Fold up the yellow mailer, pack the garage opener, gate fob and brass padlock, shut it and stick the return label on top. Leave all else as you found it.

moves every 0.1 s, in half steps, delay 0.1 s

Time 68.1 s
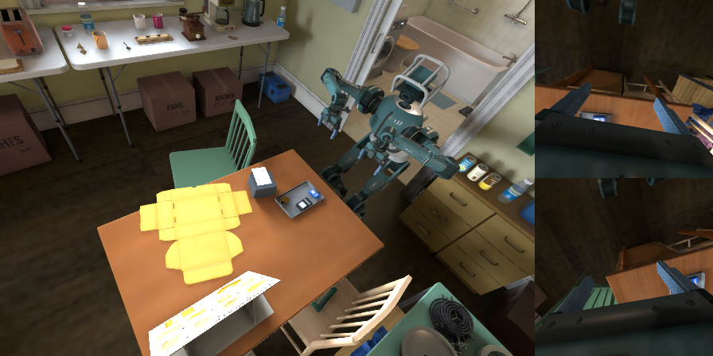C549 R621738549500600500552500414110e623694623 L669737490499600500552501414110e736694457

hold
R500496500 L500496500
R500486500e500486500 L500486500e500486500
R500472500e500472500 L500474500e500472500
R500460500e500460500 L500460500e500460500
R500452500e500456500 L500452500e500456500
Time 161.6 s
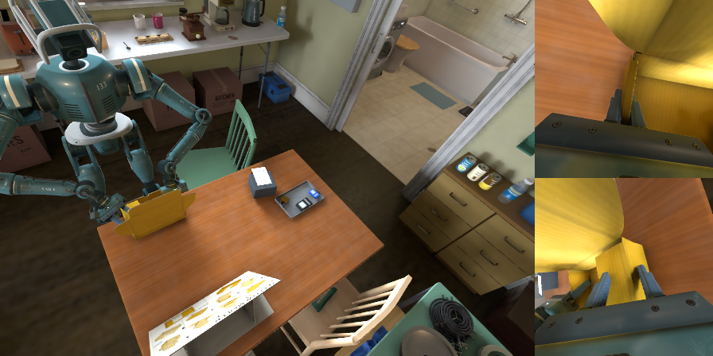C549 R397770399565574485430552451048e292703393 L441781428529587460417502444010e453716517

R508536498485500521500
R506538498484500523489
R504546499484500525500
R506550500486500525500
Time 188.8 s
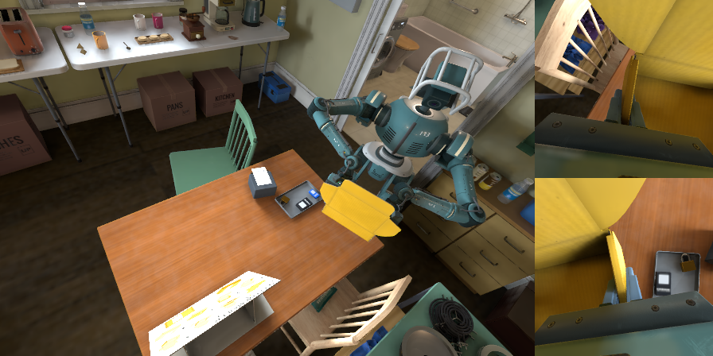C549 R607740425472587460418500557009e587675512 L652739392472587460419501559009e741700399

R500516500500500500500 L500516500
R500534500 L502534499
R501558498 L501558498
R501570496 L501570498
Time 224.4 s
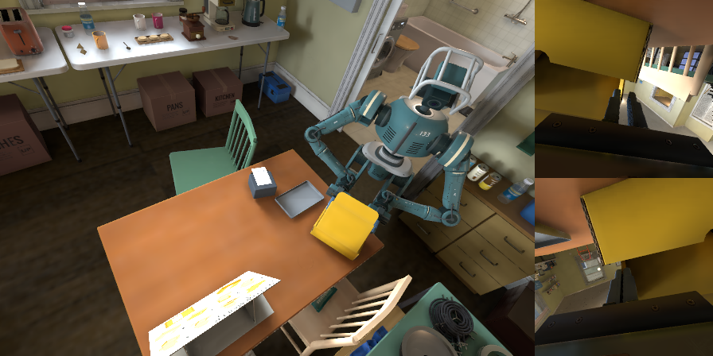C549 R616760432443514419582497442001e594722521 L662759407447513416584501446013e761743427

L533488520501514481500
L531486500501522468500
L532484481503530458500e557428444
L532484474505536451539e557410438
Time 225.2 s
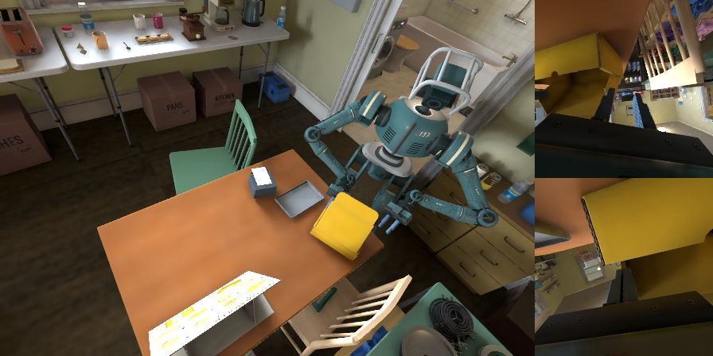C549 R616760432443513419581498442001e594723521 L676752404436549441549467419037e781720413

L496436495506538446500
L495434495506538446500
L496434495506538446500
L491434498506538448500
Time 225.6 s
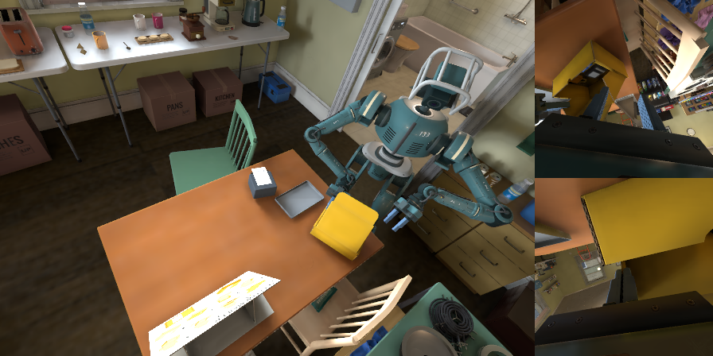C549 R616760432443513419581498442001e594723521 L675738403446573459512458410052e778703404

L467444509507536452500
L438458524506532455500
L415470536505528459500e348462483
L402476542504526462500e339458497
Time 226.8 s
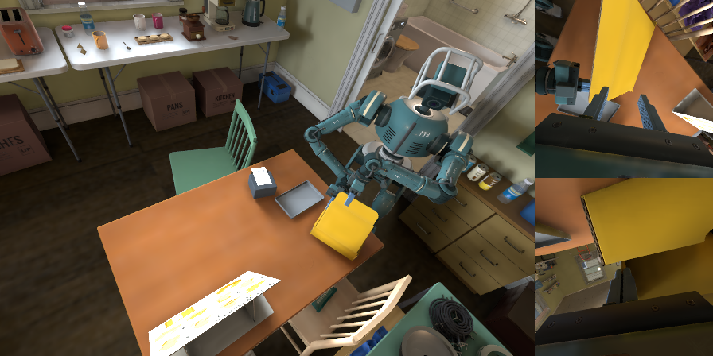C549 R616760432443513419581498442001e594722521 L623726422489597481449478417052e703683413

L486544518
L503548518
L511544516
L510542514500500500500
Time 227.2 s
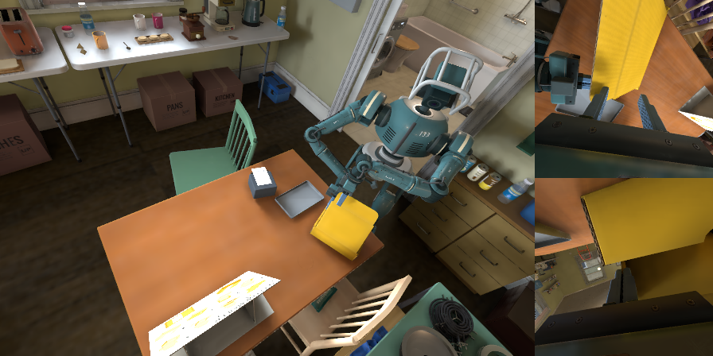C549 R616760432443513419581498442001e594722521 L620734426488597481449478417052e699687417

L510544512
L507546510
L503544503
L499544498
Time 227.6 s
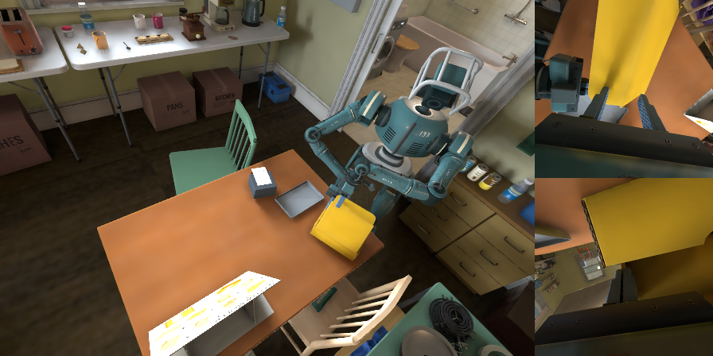C549 R616761432443512419581498442001e595723521 L622742428488597481449477417052e700692416

L495540489
L491536484500500500489
L495528489494500502500
L498520494487500506487e503498497
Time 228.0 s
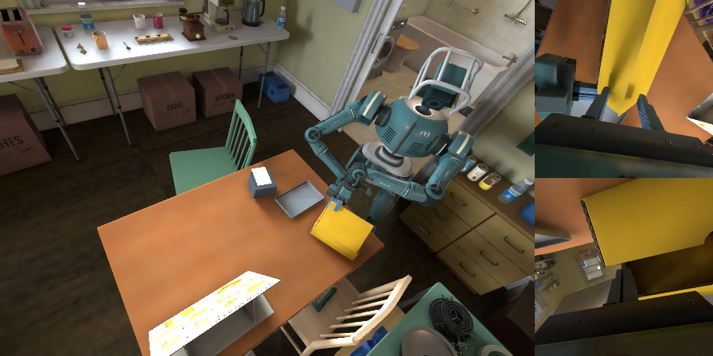C549 R616761432443512419581498442001e595723521 L620747426487597481449477417044e699695417

L498516494484500509500e509496493
L497516490480500512494
L497518488479498512500
L496516487479498512490
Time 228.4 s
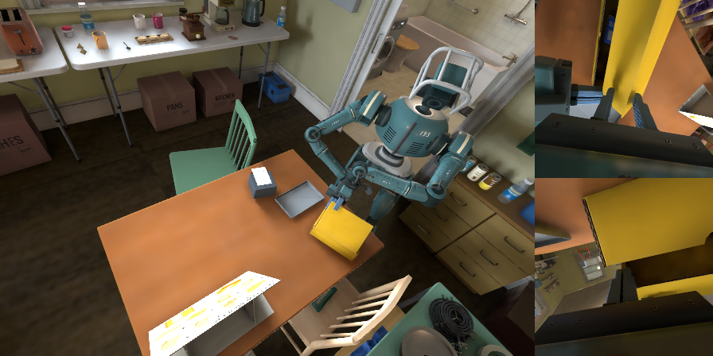C549 R615761432443512419581498442001e594722521 L620747426481594470450465421033e700694416

L496516487479498512500
L497516490482498511500
hold
L500516492496500501500
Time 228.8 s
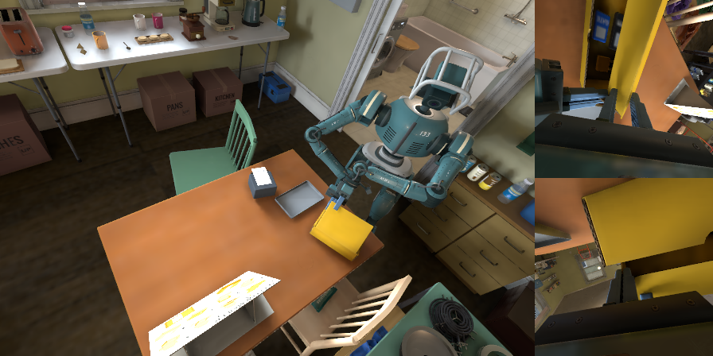C549 R615761432442513419581498442001e595723521 L620748425473586457455449427024e701694415

hold
hold
hold
R499502498500500500500 L499502498500500500500
hold
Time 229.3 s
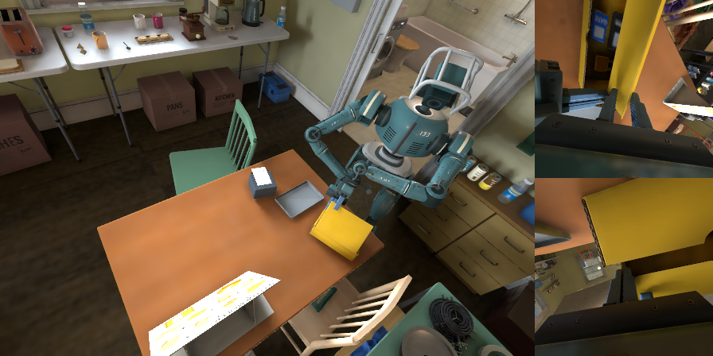C549 R615760432442513419581498442001e595722521 L620748425472586456454448427024e701694415

hold
hold
hold
L498502499500500500494
L497504497498502501500
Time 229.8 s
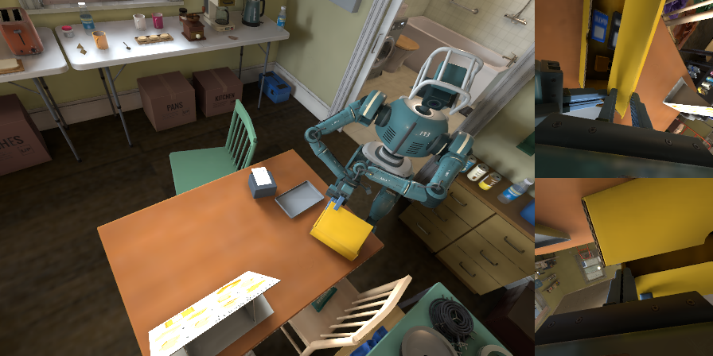C549 R615761431443512419581498442001e595723521 L620748425472586456454448428024e701694415

L497504497499504502500
R501500502500500500511 L497506497499504502500
R497500503
R495500504 L497506497
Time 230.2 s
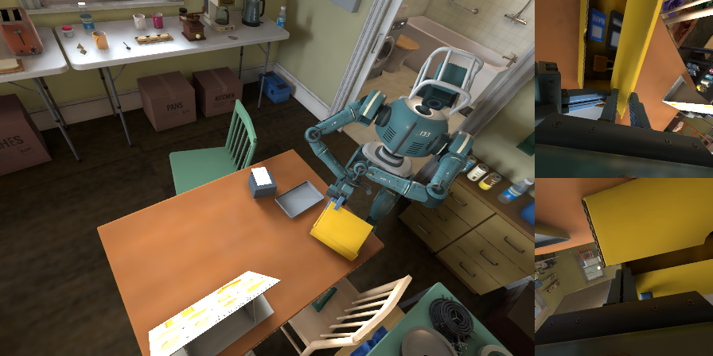C549 R615761431442512419581498442006e595723521 L619747425471585456453447429020e702694415

hold
R501500502
R510500514
R518498528
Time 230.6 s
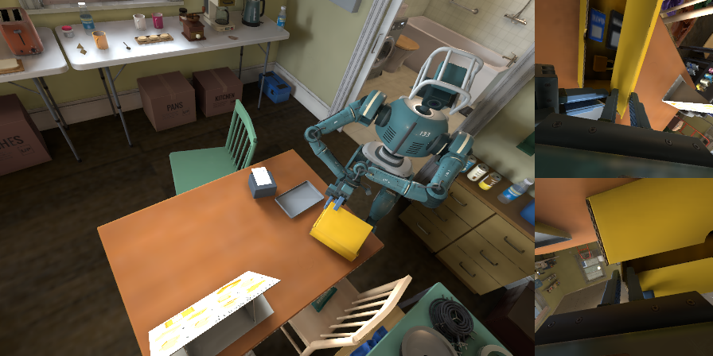C549 R615760432443512419581498442012e594722521 L619748424470585456453447429020e702694415

R526496540
R524494547499500498500e497502518
R497494547498502492500
R462494542495504489500
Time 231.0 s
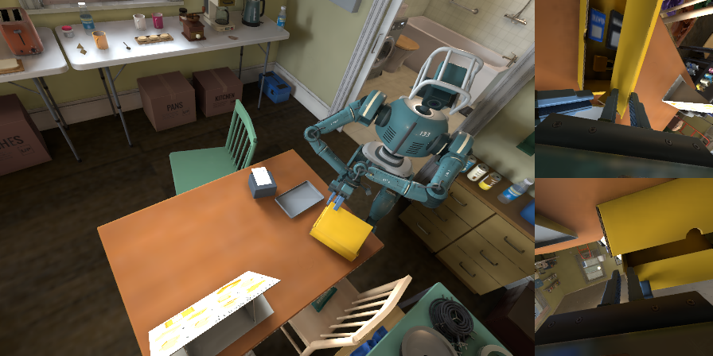C549 R619759440443513419581497442012e594724525 L619748424470585456453447429020e702694415

R436494539492504486500
R425494536491504484500e470460564
R431494530491504484500e476460555
R444496524494504485540 L500508500500500500500
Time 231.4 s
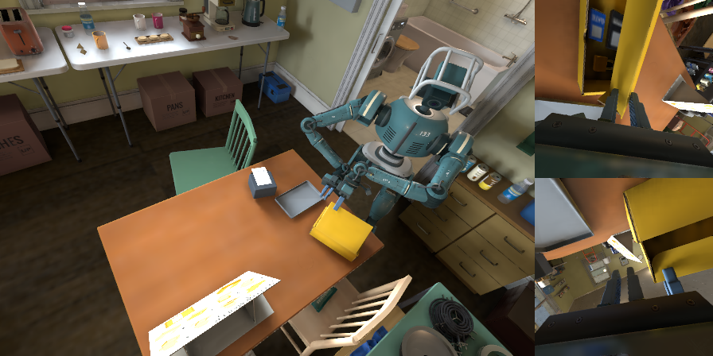C549 R608758448442514420579486440012e589718537 L619748425470585456453447429020e702694415

R460496520495508483540 L503516503491500505500
R469494515495512474536 L507526510480500512500
R466492518493518460500 L510534514476500517500
R455488525490524449500 L510536514474500518500
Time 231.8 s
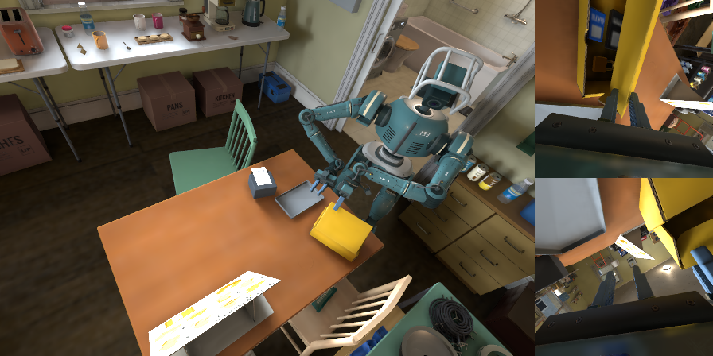C549 R599757453440519422573473437036e586713545 L620750425467580450456440433020e701695415

R450484531490528441500e490458546 L510536512472502518500
R447484534488530435500e491450550 L508536512472502518500
R447484534487532433500e495448555 L507536510474500518500
R447484534489532432500e500448558 L505532509479500514503
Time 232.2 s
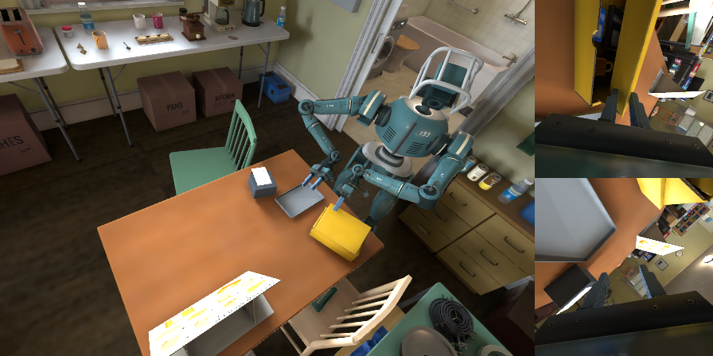C549 R589754459438539432542444429054e584705554 L621757428457563436465423447020e700700418

R449482533489532432500e502444560 L504522507498500501500
R451484533489530432500 L504512505518500489508
R451484533490528434500 L503504503528500482500
R447484534491522438500 L503504503529500479505
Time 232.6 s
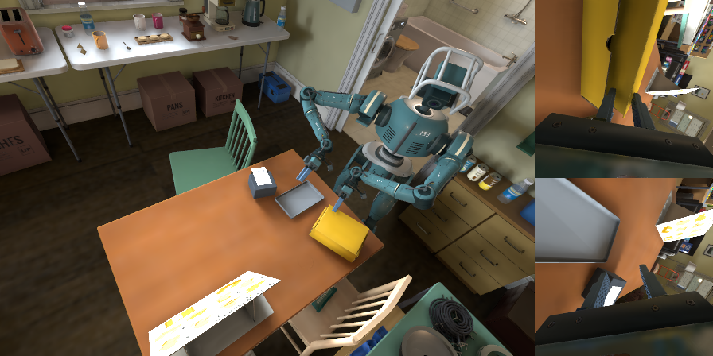C549 R578750466449563441493429430054e585694567 L622761430456560434467420450030e700703419

R441486535494502456500 L504504505526500482500
R436492537497480476500 L504504505523500485500
R434494537499468488500 L504504505523500485507e504490493
R439494534499466496500 L504504505519500486500
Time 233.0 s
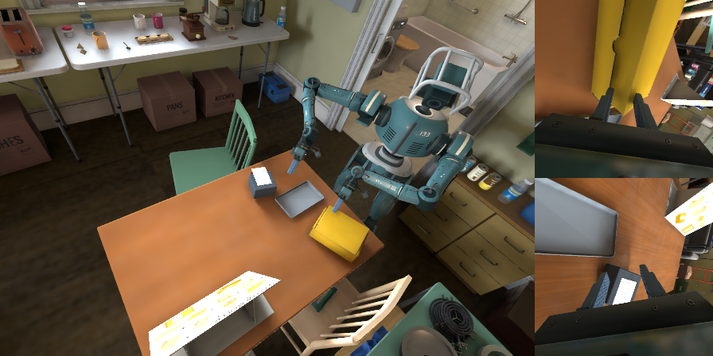C549 R566748473469574440469433433054e589687578 L623762431464577447458436436035e702702417

R442494531500464500500 L503500503518500489500
R445498532502464501500 L504502507518500489512
R441498533500462500500 L505502509518500489500
R439498536500458500500 L505500509517500487500
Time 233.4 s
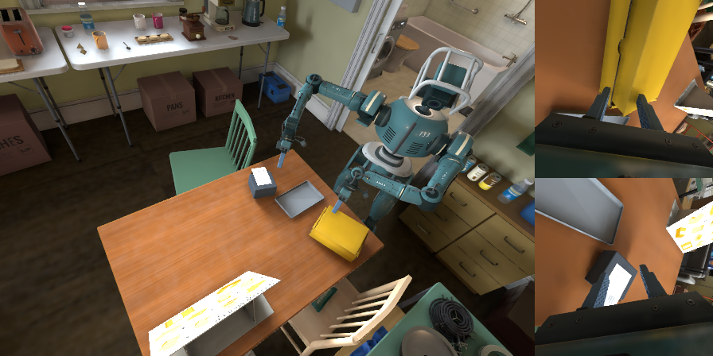C549 R553747480486575435484434427054e591685582 L624762432472586458452450428051e702701416

R436496539500456500500 L507502509519500486504
R434498539501456502500 L507506509519500486500
R434500539499458502500 L504512507520502488500
R438508536498460501500 L504516507520500488500
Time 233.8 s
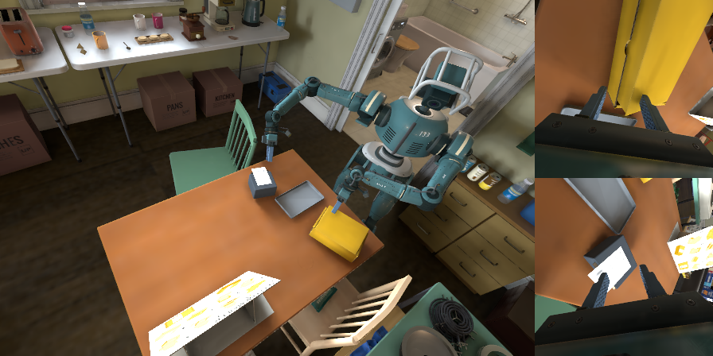C549 R540746488507575434507434425054e588687576 L625762434480593470449464422059e702701416

R452534528500470500500 L504520505521500486500
R470562519501482502500e482528435 L504526505524500483500
R486570510502492501500 L503528503523500485500
R495556504 L501528504521500486500
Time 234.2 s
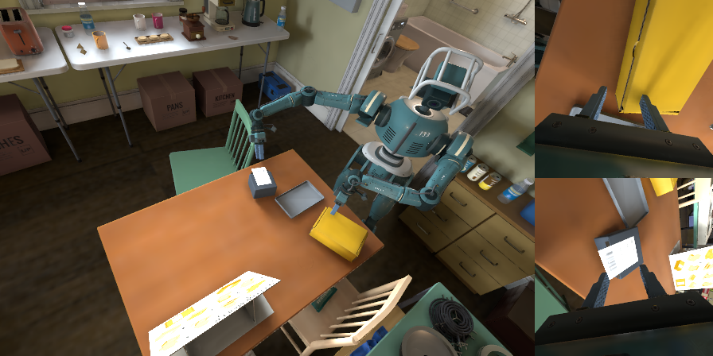C549 R530752494521574436523433430054e583693561 L626766435490598485445482418059e701704418

R498532501 L501520502
R498512501 L501510502505500496500
hold
hold
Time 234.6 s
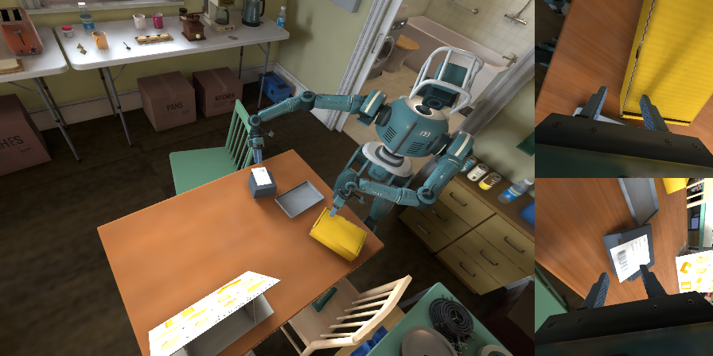C549 R529760495522574437524433430054e583697557 L626769435496600494445492417059e700705420

hold
hold
R498500501
hold
hold
R498502499
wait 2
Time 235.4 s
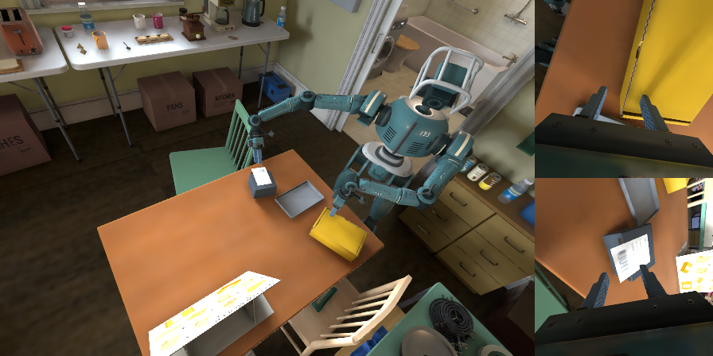C549 R529760495522575437524433429054e583697557 L626769435496600494445492417059e700705420

R502514493 L501504502
R504526486 L500496500
R507534479500498500500 L500484500
R508532477 L501474498500500500466
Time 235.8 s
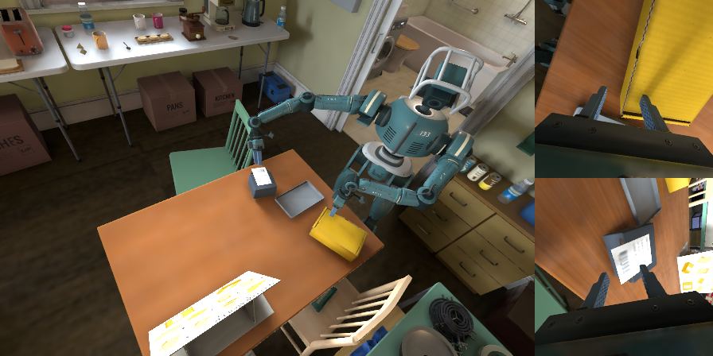C549 R529763493522575437524433429054e583698556 L626768435496600494445493417059e700705420

R510524476 L500470494
R508512477 L497472490501500502500
R507500479 L496476485501500504500
R507490481 L495480476502500506500
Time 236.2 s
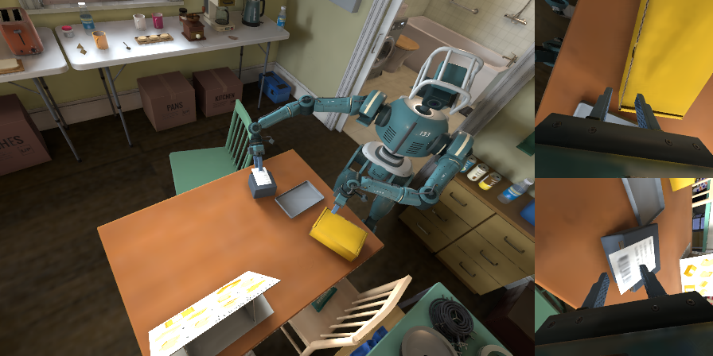C549 R531767489522575437524433430054e583700553 L626763434496600494445493417036e701703418

R504484486 L494484473502500508500
R502480493500500500460 L494484471502500508500
R501486496500500500460 L494484473502498506500
R502494493498500501460 L496486470500498506500
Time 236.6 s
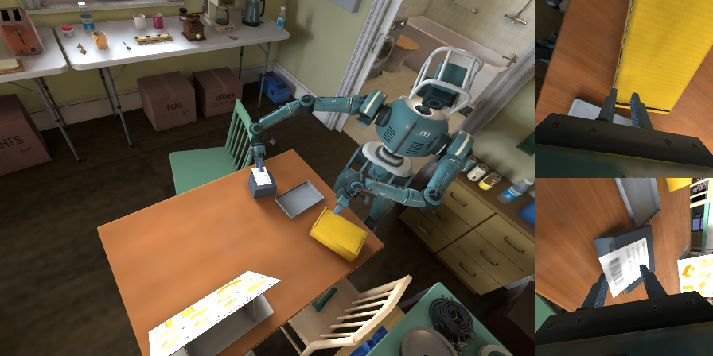C549 R532765486522575437524434429050e583699554 L625759429491599496445491417025e703701416

R504500491498498501460 L494486471500500508500
L494486471502500508500e511486487
L493486469502500508500e511490489
L494484471502500506500e510492491
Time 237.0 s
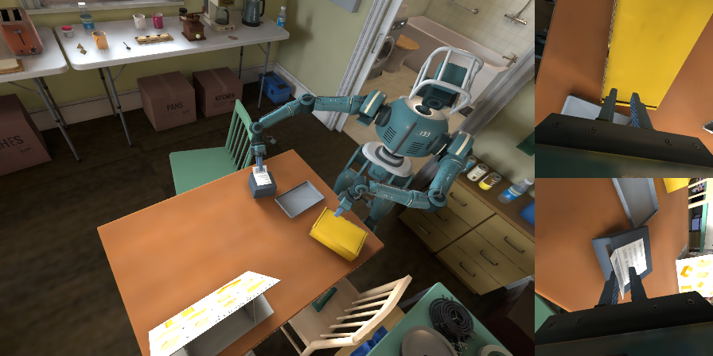C549 R532764485522575437525433430013e583699554 L624756423486599497446489416025e706700413

L494484473502500508500
L493486469502498508500
R500490500502500499500 L494486471502498506500
R501480502504500501500 L494484473500500506500
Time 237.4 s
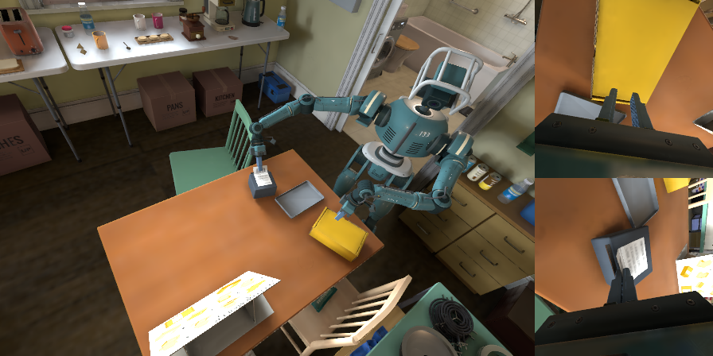C549 R532764485522575437525433430000e583699554 L622753416481598498447488416025e708698411

R499472502 L494484471500500508500
R499468504 L496484470502498508500
R499454504496500499500e501476518 L494484471502498508500
R498442507493500496500 L494484471500500508500
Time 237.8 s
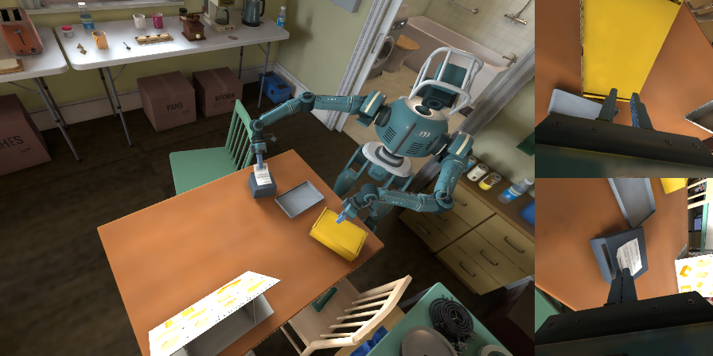C549 R532759486522576439525435428000e583696556 L621749410476597499448486416025e710698410

R496436509491500496500 L494484473500500506500
R498438509489500497500 L495486474502500506500
R498442507489500497500 L494488479502500506500
R498448507491500496500 L498492484
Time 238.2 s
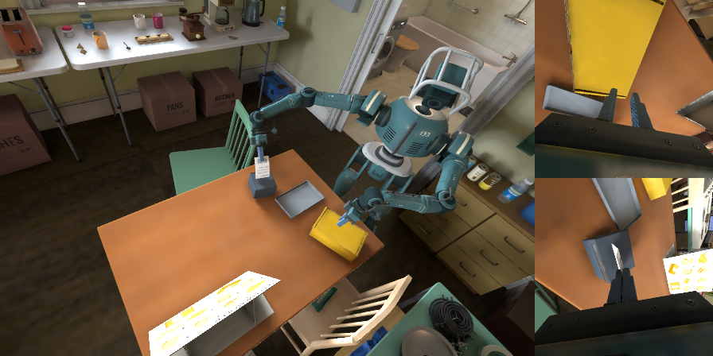C549 R532746487523571434524430433000e583692560 L620746405471596499449484415025e711697409

R499468504 L499496490501500502500
R501490502
hold
hold
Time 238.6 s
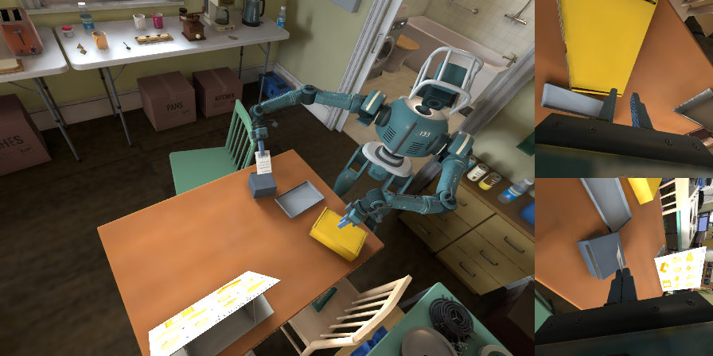C549 R531739488524568431523427435000e583690562 L620745402469595500449483415025e711696409

R500500500
hold
hold
R502500499
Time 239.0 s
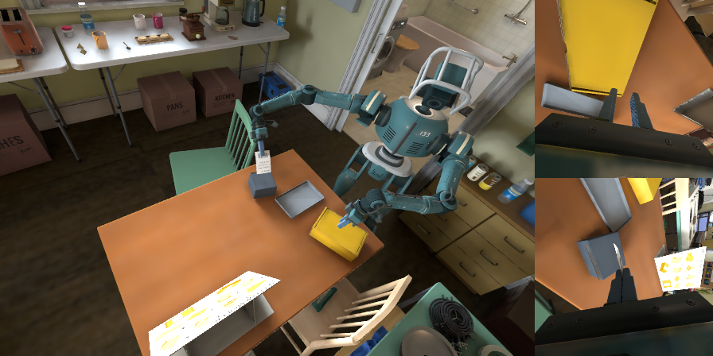C549 R531739488524568431523427435000e583690562 L620745402469595500449483415025e711696409

hold
R500500500
hold
R503500497
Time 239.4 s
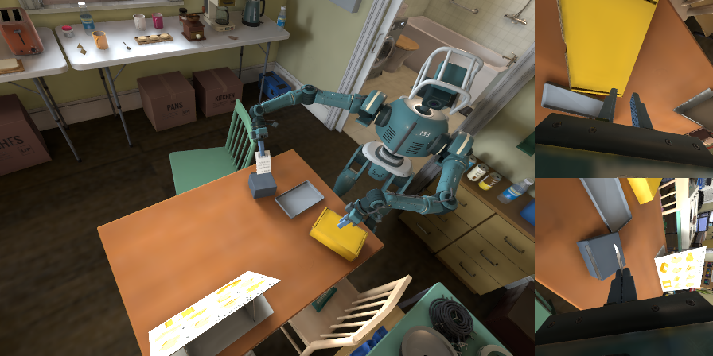C549 R532739488524568431522427435000e583690562 L620745402469595500449483415025e711696409

R521500486502508499500
R544502473506518498500
R570504460508526498500
R587506448508532498500
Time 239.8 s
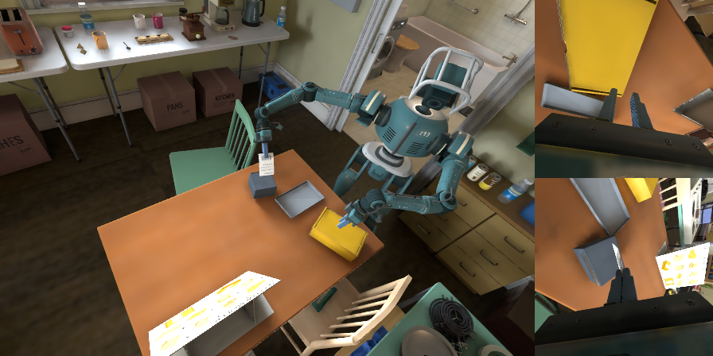C549 R538739484519570431517429432000e585689567 L620745402469595500449483415025e711696409

R597504439508534498500
R603502438508536498500
R602502440508536498500
R598504441508534498500
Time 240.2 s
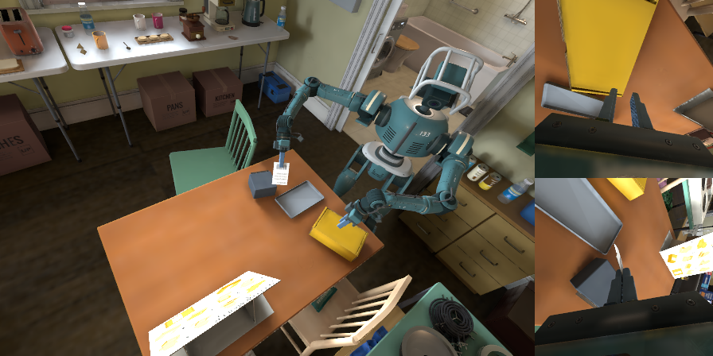C549 R558740472502574433498433426000e588686576 L620745402469595500449483415025e711696409

R594506442508532498500e484502465
R593506445510534497500e479504448
R593504445508536498500e476508436
R596506444508536498500e475516410
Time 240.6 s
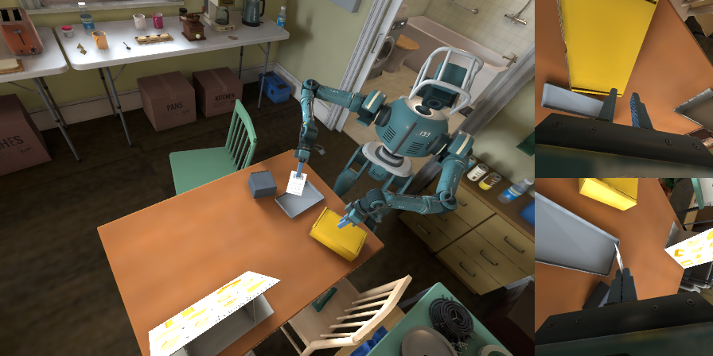C549 R580741459485579440477438424000e584687566 L620745402469595500449483415025e711696409

R600506441502532499500e478520398 L499500498
R601506438497528503500
R601508436490520507500
R602508434482514511500e509564385
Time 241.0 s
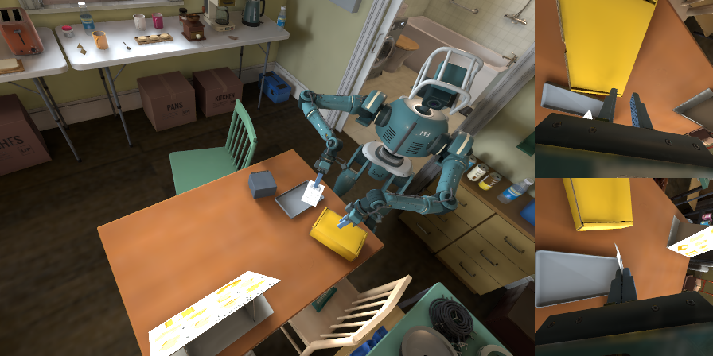C549 R599742448473578444465438430000e581691550 L620745402469595500449483415025e711696409

R600510434479512512500e529596390
R602510436479510512500e555624393
R598510435479510514500e574628402
R594512436477510515500e590620414
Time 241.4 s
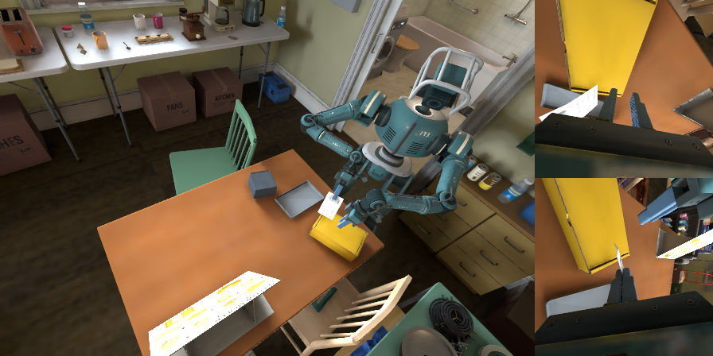C549 R620744434462567436466425443000e587709526 L620745402469595500449483415025e711696409

R573520442477508515500e588602442 L500500500500502500500
R542532449479504514500e575584479
R508542456480502512500e557566509 L501510502504502499500
R489552461480500512500e545556527 L501530504507502496500
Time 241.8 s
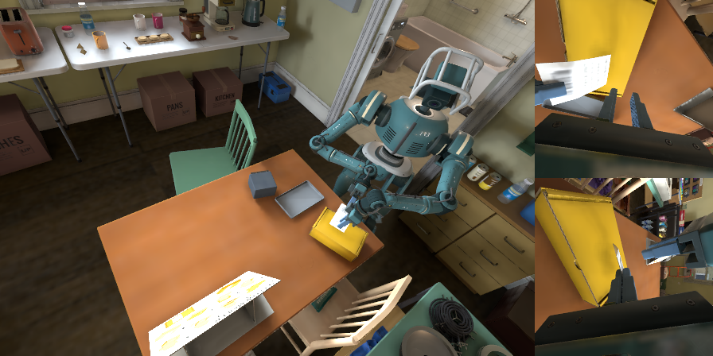C549 R633749422453552429471415457000e604731513 L620745402469595500449484416025e711696409

R484550473486498510500e535548530 L504550505512504490500
R487540485495498504500e530536525 L505562509516504489500
R495532495504500499500e524526518 L505564511516504489500
R500530500507500496500e520518511 L507560509514504492500
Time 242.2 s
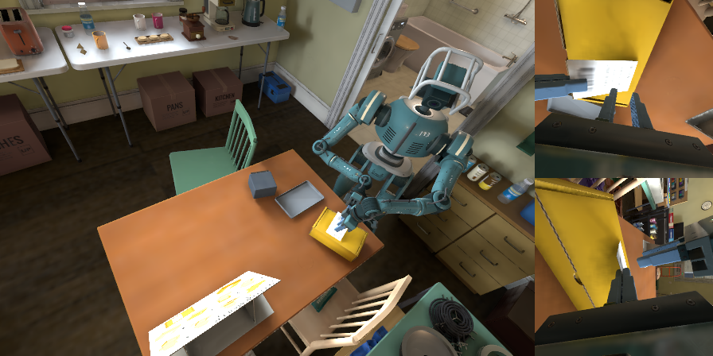C549 R630759417450545426475411463000e613742518 L620756404475596510446495416025e708700412

R503530503510498493500e515514508 L506550507509504493500
R503526503510498493500e513512509 L504540505503502497500
R503518503507500494500e510508506 L504532505
R501510502e505504503 L503528503500500500500
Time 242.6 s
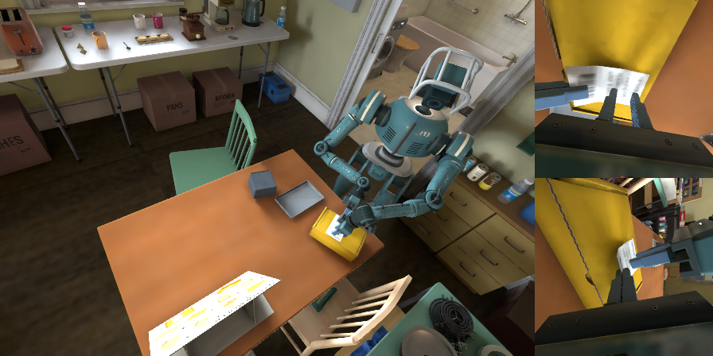C549 R631765418453552429471415457000e616745520 L621766405479597516444502417025e705705415

R501502502502500499500 L503524503
hold
hold
R501494502500500500513
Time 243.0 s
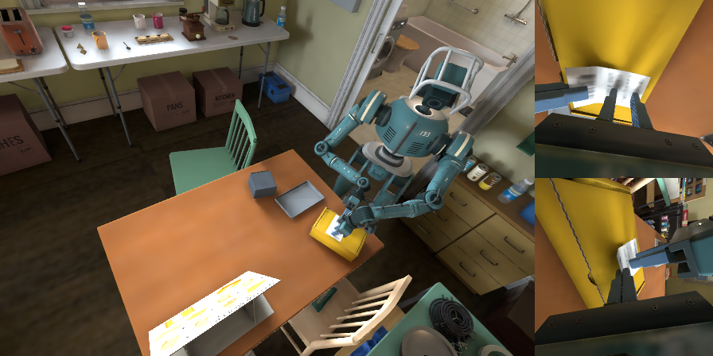C549 R631765418453553430471415456000e617745520 L621766405478596515444500417025e705706416

R501490502e509508504
R501490502
R503496503
R507500509e512512513
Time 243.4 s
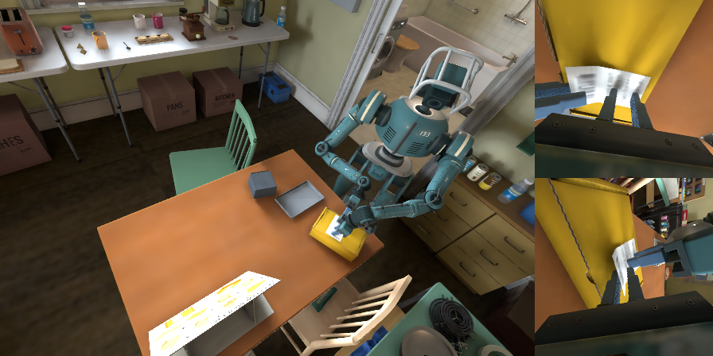C549 R631764419453553429471415456013e618746521 L621766405478596515444500417025e705706416

R514502521e525522524
R514500529e530526533 L502522501498498501500
R510498535500500500540 L502522501493496504500
R494494539500500500540 L502520501491496505500
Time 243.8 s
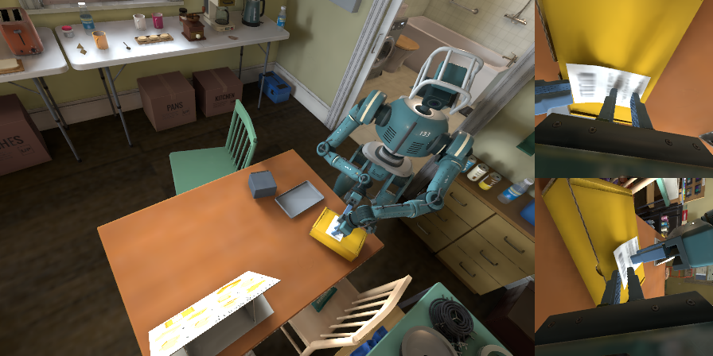C549 R634763424453553429471415456013e622750525 L621766405477596513444498417025e706706415

R475488544500500500540 L502520501491496505500
R451482555500500500534e458484558
R435474564e445474570 L502518501
R425474567e441464577 L503506503
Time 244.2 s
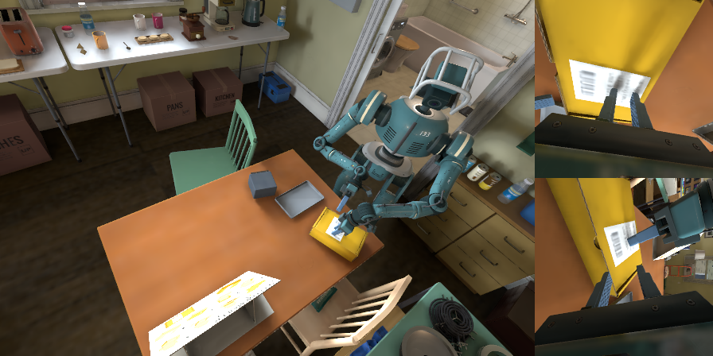C549 R627760434453553429471415456049e618749535 L621766405474596508446492416024e709707413

R420476564e442454581 L506492507
R414482557e444444580 L514486519
R411486552e449438577 L521484529499500502500
R411490546e465444574 L527492538
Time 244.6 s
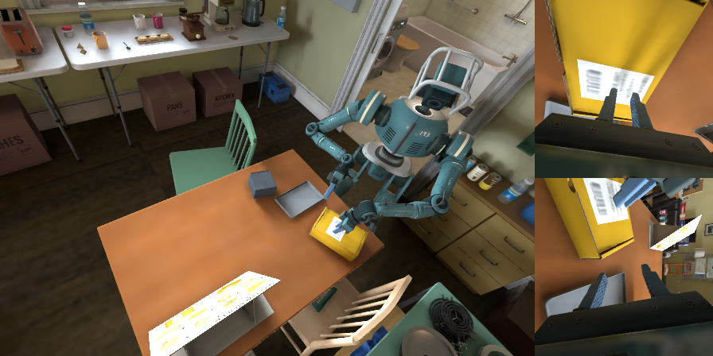C549 R610756447453553429471415456060e606740551 L623765408474596508446492416025e711706412

R418492542e480454568 L528500540
R434492533 L521508531
R455494523 L512518520
R476498511 L504524507
